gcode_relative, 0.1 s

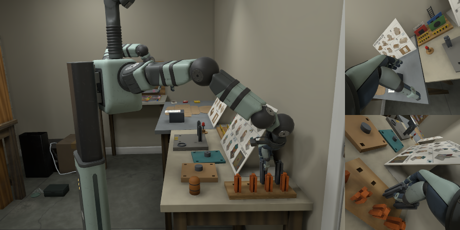R 392 -556 881, 0 0 -100, 49 87 0, 8, tips 13 25 104, 13 55 105, 6 37 61, -8 34 54. L 422 252 1073, 0 0 -100, -100 0 0, 81, tips 13 10 103, 18 -89 104, 3 -89 105, -11 -90 102. Base. Camera -286 -1162 1267, 46 86 -22, 88 -47 -4

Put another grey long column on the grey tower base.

T1 G91 G1 X0.5 Y-0.1 Z11.9 A0.0 B0.0 C0.0 S0.0
T1 M100 (middle) 0.0 0.1 -1.4
T1 M100 (ring) 0.0 0.0 -0.9
